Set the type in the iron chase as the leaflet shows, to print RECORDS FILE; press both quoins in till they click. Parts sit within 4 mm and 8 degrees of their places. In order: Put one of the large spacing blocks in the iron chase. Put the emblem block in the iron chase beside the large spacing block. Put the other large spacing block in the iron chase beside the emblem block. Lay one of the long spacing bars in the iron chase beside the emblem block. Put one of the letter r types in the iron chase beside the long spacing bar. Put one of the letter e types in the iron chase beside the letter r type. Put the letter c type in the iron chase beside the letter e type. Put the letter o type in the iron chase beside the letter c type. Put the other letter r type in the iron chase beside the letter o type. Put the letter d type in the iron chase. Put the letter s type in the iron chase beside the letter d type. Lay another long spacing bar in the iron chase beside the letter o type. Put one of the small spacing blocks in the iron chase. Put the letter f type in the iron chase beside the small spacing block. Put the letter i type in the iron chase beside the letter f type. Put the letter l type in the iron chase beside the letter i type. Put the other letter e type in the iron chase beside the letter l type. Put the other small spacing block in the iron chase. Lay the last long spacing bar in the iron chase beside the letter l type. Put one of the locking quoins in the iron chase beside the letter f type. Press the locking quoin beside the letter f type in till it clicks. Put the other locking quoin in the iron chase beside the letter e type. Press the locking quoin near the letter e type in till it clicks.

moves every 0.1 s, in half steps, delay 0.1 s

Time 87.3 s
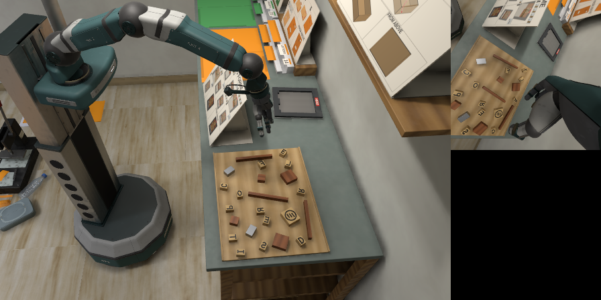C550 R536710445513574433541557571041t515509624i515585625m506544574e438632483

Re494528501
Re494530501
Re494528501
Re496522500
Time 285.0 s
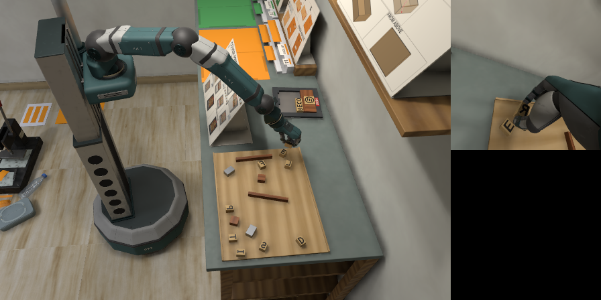C550 R573768487507599513590500456015t515525624i515566626m507544567e473666508

B552502545
B544502537
R498498498 B531501527
R496496498 B516500514
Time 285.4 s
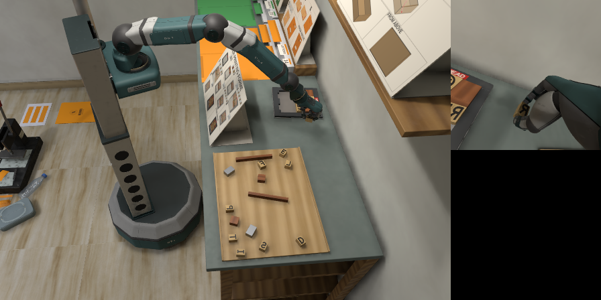C550 R598768522504599513595500469015t515525624i515566626m507544567e495666529

R495496495
hold
R500498500
hold
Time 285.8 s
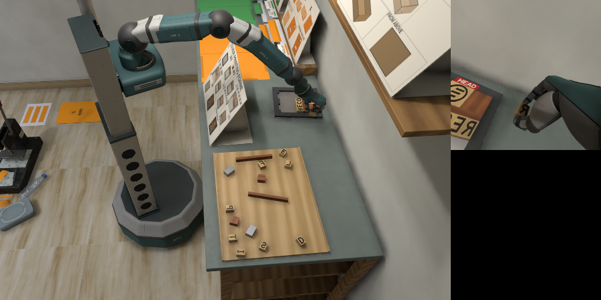C550 R602768528504599513596500471015t515525624i515566626m507544567e499665533

hold
hold
R486506544500494500500t500507499i501493498m500501499
R471516593500486500500t500509499i501491498m500501498
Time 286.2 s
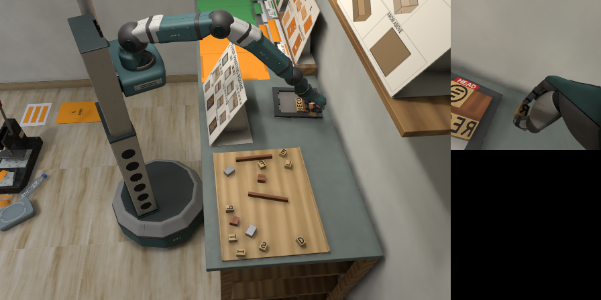C550 R602768528504599513596500471015t515525624i515566626m507544567e499665533

R464518612500482500500m500500497
R465516610500482500500t501510498m500500497
R467516610500482500500
R469518609500484500500t501509498i501491497m500501498
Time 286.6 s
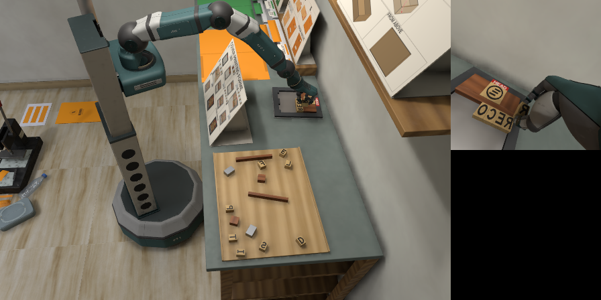C550 R595771549503599514599499483014t515525624i515566626m507544564e499661543

R471526597500486500500
R476528575500488500500
R486520543
hold
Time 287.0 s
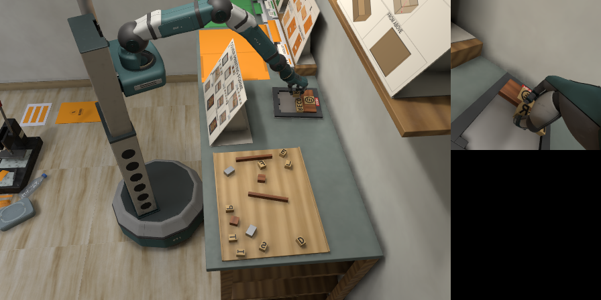C550 R589776569502599514600499494015t515526624i515566625m507545563e498662552

R499500506
R499498504500500500500
hold
hold
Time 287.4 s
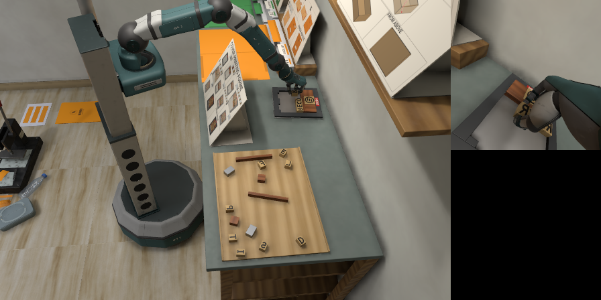C550 R588777571501599514600499495015t515526624i515566625m507545563e498662553

hold
R502512500
R502526500500500502500
R502532500
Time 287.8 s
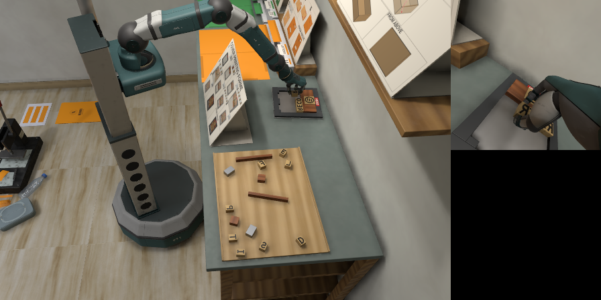C550 R588779571501599514600500495015t515526624i515566625m507545563e498663553

R500530500
R500522498
R501514496
hold
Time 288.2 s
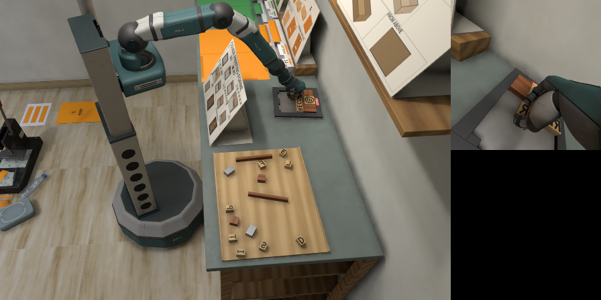C550 R589784571500599514600500495015t515526624i515566625m507545563e499668553

R499502496
hold
hold
R500502498500500502500t500507499i501493499
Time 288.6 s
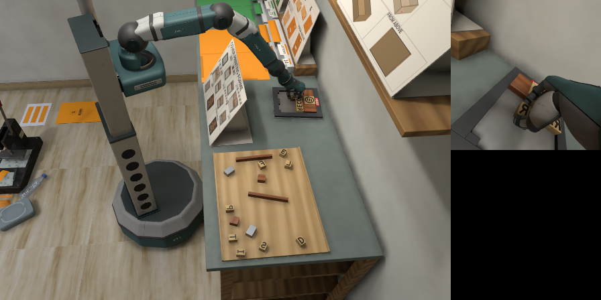C550 R588785570501599514600500495015t515526624i515566625m507545563e500669553

Rt500502500i500498500
Rt500499500i500501500
Rt500497500i500503500
R500500500t500497500
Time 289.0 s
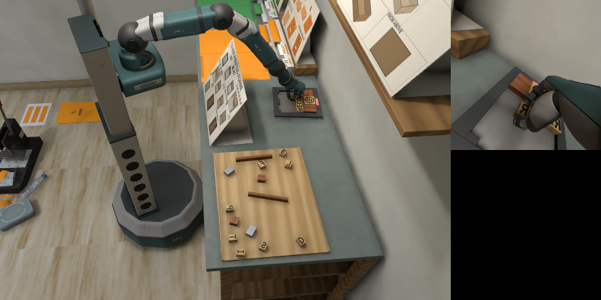C550 R588785570500599514600501495017t515524625i515567625m507545563e500669553

hold
Ri500502500
R500500500
Ri500502500
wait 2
Ri499502500
R500500500
hold
R500498500i500502500
R500490500
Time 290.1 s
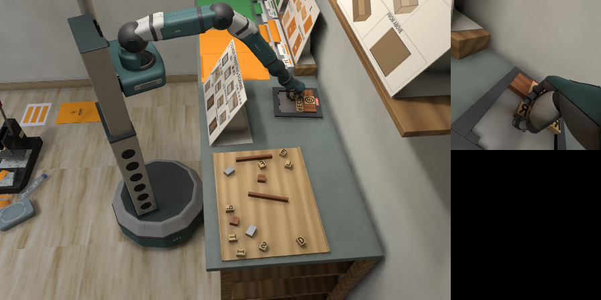C550 R588785570500599514600501495020t515522625i515570625m507545563e500669553

R498480500500498498500
R498474500498498498500m500499503
R498472500m500498507
R488482500499500504500m500498508
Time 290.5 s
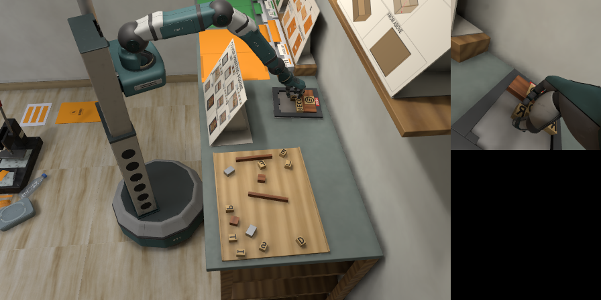C550 R588781570501599513600500496021t515522625i515571625m507545563e499665553

R475488503499500508500m500499507
R451496501499500510500m499500505
R437500501499500508500m500500502
R447508501499500506500m500501502
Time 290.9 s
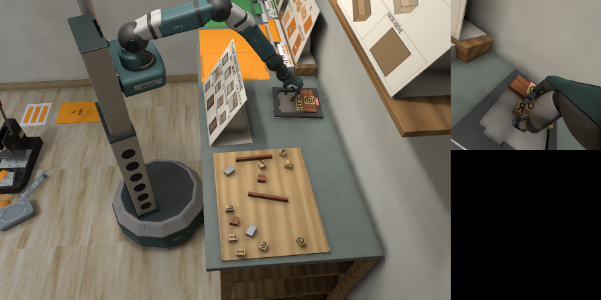C550 R582778570496599513600504496020t515522625i515571625m507543572e497660553

R472514500
R490522501500500502500
R498524502
R508516501
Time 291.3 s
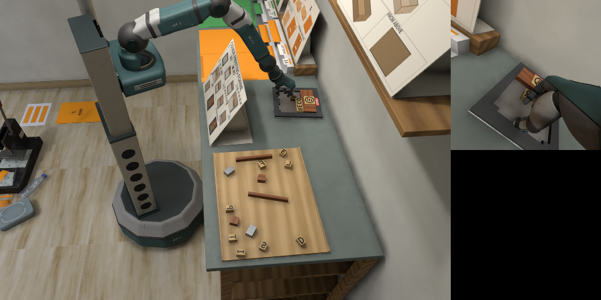C550 R575781570494599513600507496021t515522625i515572625m507544574e496657554

R516506498
R520500499
R520498499
R520500499
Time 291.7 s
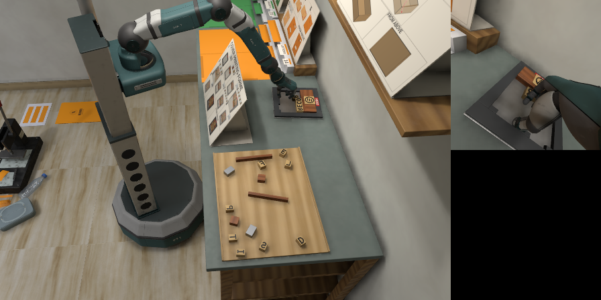C550 R577783570494599513600507496021t515522625i515572625m507544574e498661553

R518500498
R512500500
hold
Ri500502501
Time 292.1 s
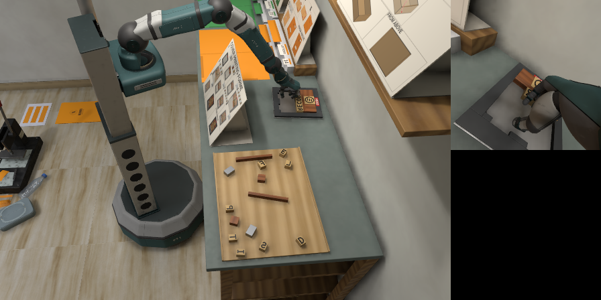C550 R581783570494599513600507496019t515522625i515569625m507544574e498663553

Ri500503501
hold
R498496500i500504501
R496490499
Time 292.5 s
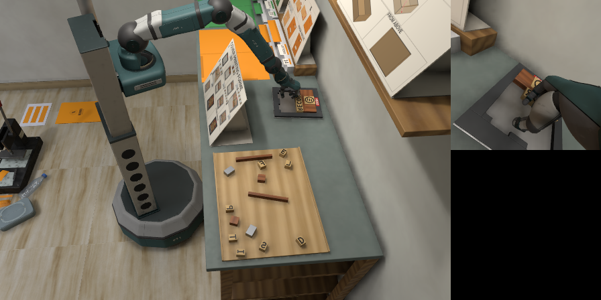C550 R581783570494599513600507496020t515522625i516569625m507544574e498663553

R498472500i499503500
R499456494500500498500i499499500
R503448466497500494500i500498499
R506448444494500487500
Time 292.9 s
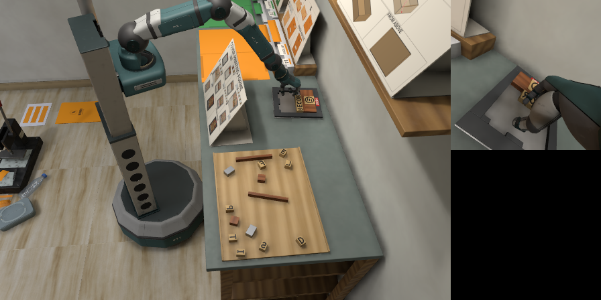C550 R581778570495599513600506496021t515522625i515573626m507544574e497658553

R504466456
hold
R502500498
hold
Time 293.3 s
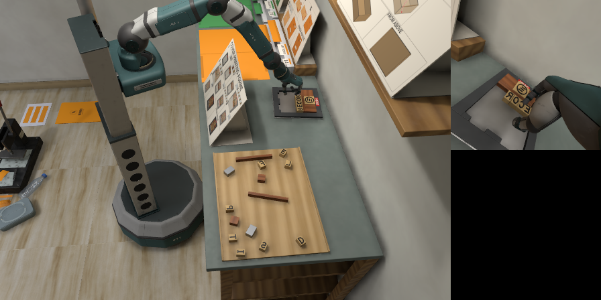C550 R581770562500599510600500496020t515522625i515571625m507544574e495652549

hold
hold
R521466483500502500500
R541434463500506500500
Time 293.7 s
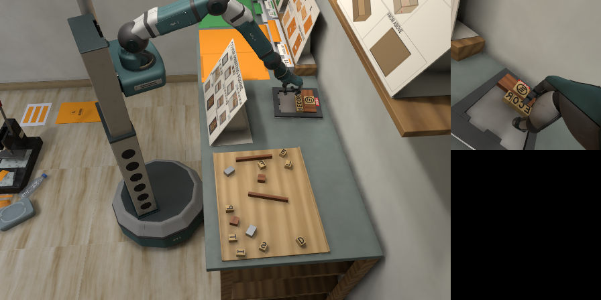C550 R582771562500600510600500496020t515522625i515571625m507544574e495652549

R549422454500508500500
R548424456500508500500
R550422456500508500500
R546428460500506500500
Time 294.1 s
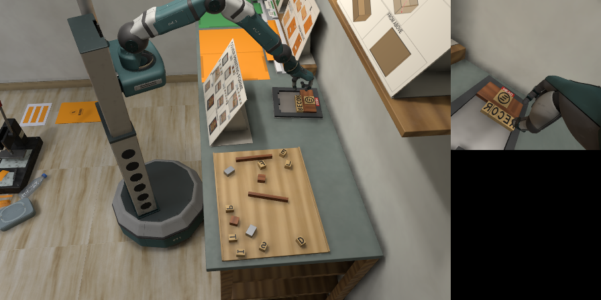C550 R591755553501600510600500490021t515522625i515571625m507544574e493648545

R528454472
R510484489
hold
hold
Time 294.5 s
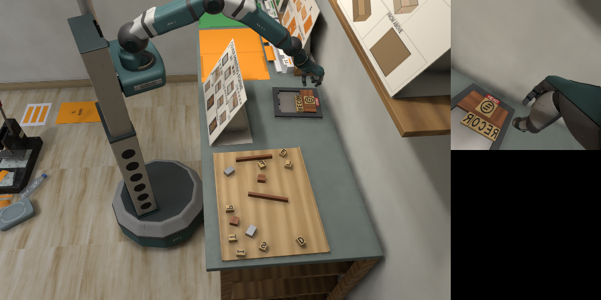C550 R598745548501600510599500488021t515522625i515571625m507544574e493647542

hold
B494500495
B484500486
B472501474
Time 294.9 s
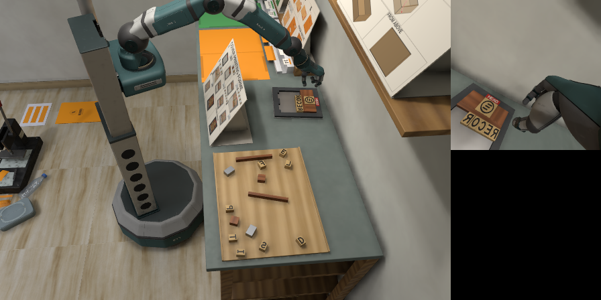C550 R597746547501600509599500487021t515522625i515571625m507544574e492647542

R497496496 B461501462
R498498496 B452502455
R498498498 B444503449
B439504444
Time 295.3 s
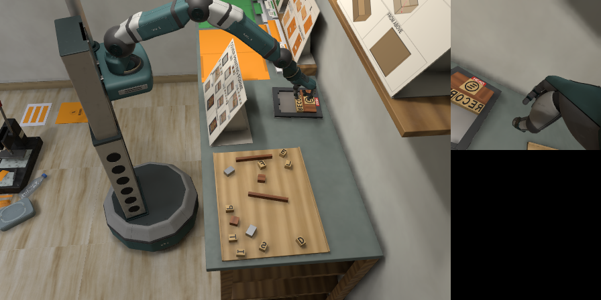C550 R583746522502600509598500478021t515522625i515571625m507544574e478647527

B435504442
B434504442
R500500502500500500500 B434504443
B437504445
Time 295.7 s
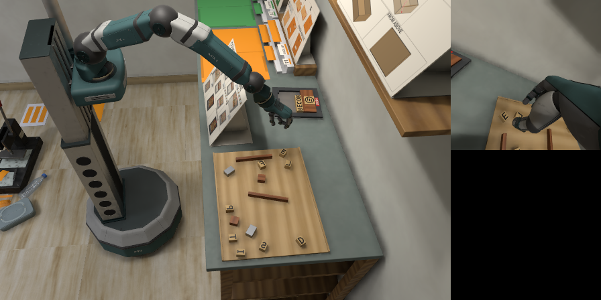C550 R553745481504600509592500462021t515522625i515571625m507544574e450647504

B442503451
B450503458
B459502466
R502502501 B469502475
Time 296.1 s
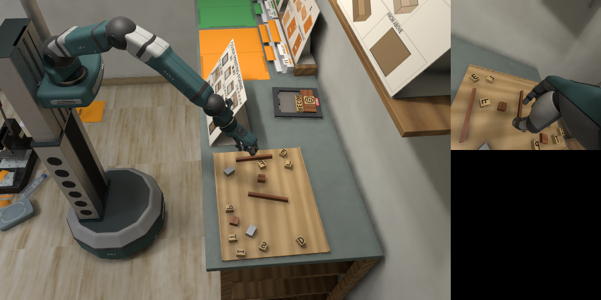C550 R519745450505600508585500448021t515522625i515571625m507544574e421647488

B481501485
R503502503
B505501497
B516501493
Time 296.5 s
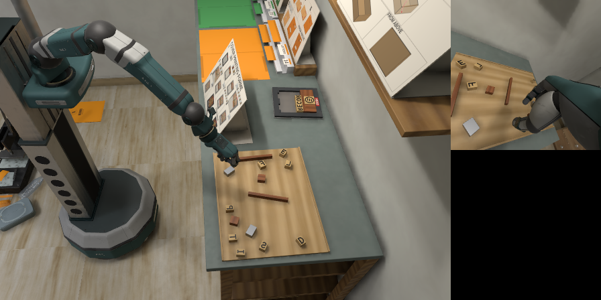C550 R506745441506600508583500444021t515522625i515571625m507544574e411647484

B528500485
B539500478
R503502497 B549499475
B556499473
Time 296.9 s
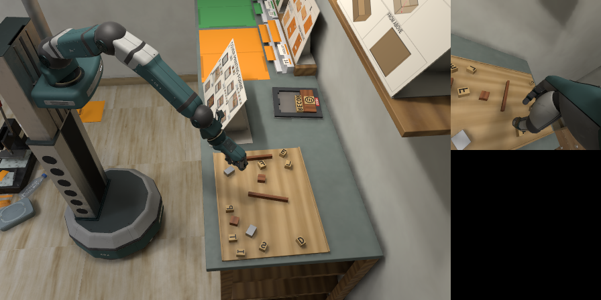C550 R514745435506600508581500441021t515522625i515571625m507544574e420647481

B562499470
B565498469
B566498468
B566498470
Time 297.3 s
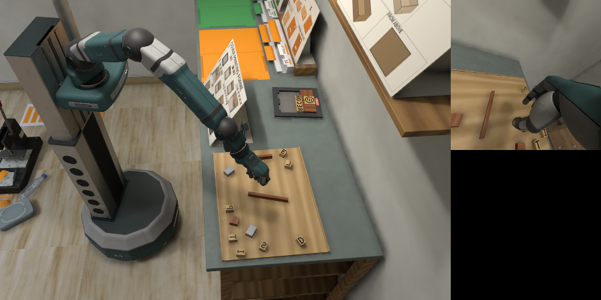C550 R533745419506600507576500435021t515522625i515571625m507544574e443647472

B563498471
B557498473
B550499478
B541499483
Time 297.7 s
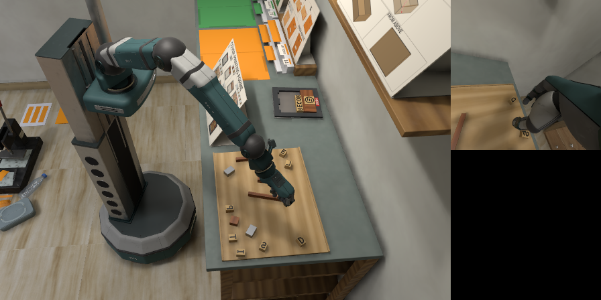C550 R551746399507600507570500428021t515522625i515571625m507544574e465647461

R499498503 B531499486
B520500491
hold
hold
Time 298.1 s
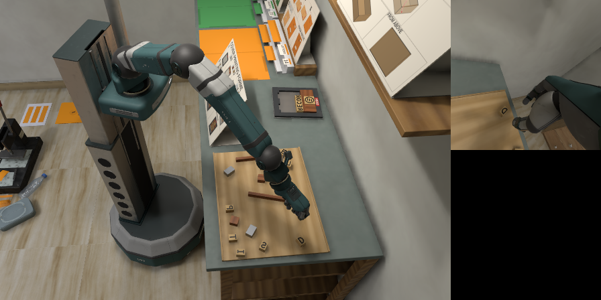C550 R560746389507600507567500425021t515522625i515571625m507544574e477647454

hold
hold
hold
hold
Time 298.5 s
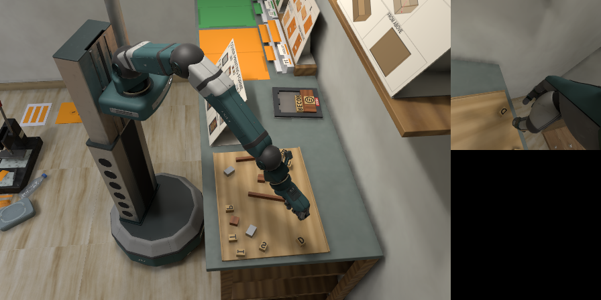C550 R559745389507600507567500425021t515522625i515571625m507544574e477647454

hold
hold
hold
R514546488504508495500t500496500i500504500
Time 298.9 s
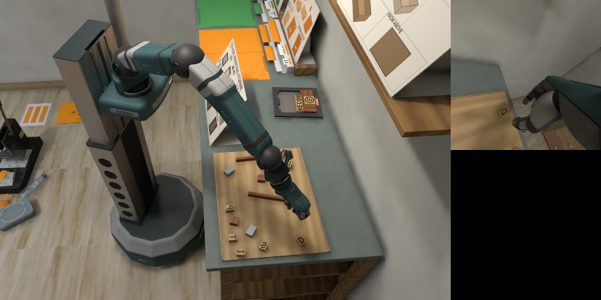C550 R559745390507600507567500426021t515522625i515571625m507544574e477647454

R527592475508518490500
R534616468510522486500t500497500
R532612469508520487500
R524600477507516488500
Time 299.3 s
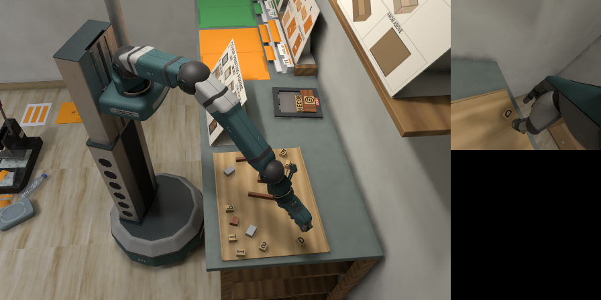C550 R565761385514599511559501419026t515519625i515575625m507544574e481662450

R515584486503512491500
R506552491
R502520496
hold
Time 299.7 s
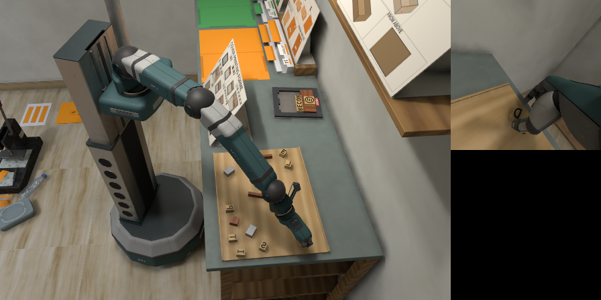C550 R569778382520597513552501414026t515518625i515575625m507544574e483682448

hold
hold
R502512499
R504522502
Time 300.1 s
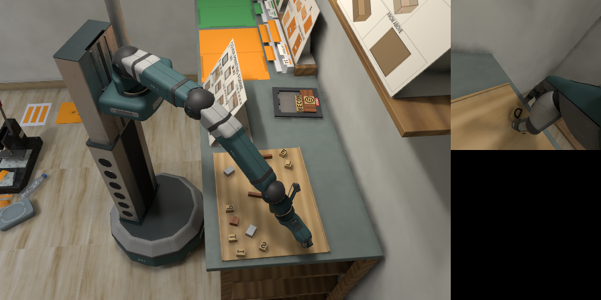C550 R569778382520597512552500414026t515518625i515575625m507544574e483682448

R505528504
R504528502
R503516501
R501506502
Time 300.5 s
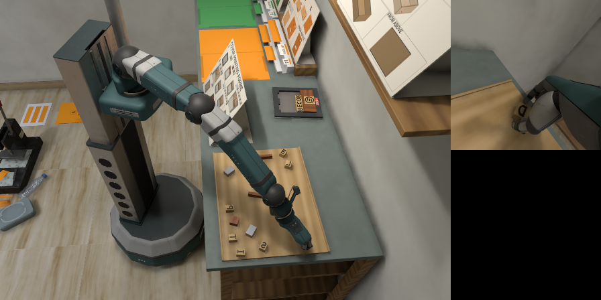C550 R570784382521597513552500415026t515518625i515575625m507544574e483688448

hold
hold
Rt500507500i500496500
hold
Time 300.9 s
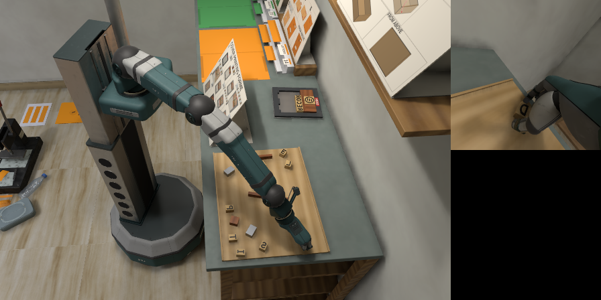C550 R570785383521597513552500415026t515519625i515575625m507544574e483689448

Ri500496500
Rt500505500i500496500
Rt500505500i500496500
Rt500505500i500496500
